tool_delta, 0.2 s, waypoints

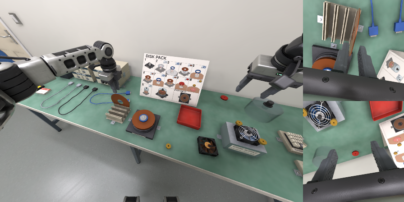R 352 230 273, 14 96 26, -88 0 48, 64. L -198 360 443, 0 100 0, 32 0 95, 18. Base. Head 0 46. Camera 533, 0 72 70, 100 0 0

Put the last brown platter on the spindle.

R500500500 L500500500 B500500500
